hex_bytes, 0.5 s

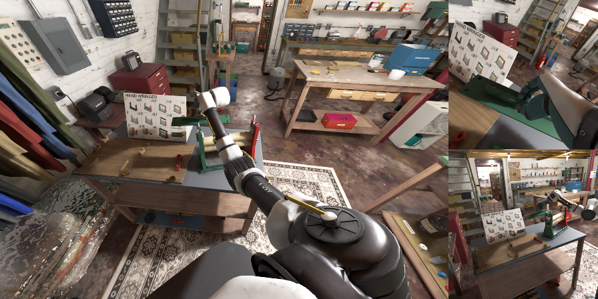R -114 445 678, -38 92 5, -12 -11 99, 9, tips 15 35 124, 23 59 125, 6 58 125, -10 43 56, -22 42 51. Base. Head -35 43. Camera 673, 1 71 70, 100 -2 0

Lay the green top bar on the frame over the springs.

6AC6D74616FD81F81BFFF800800800800800800800800800800800800800800800800800800800800
